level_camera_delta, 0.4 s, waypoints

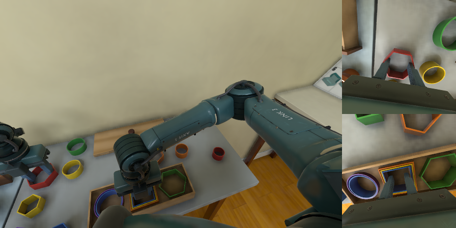R -86 473 180, -2 100 0, 95 2 32, 28. L -431 481 239, 0 100 0, 95 0 30, 47. Base. Camera 503, 0 66 75, 100 0 0

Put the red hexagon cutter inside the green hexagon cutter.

R500484500500500499500 L500487500499499499504 B499500500
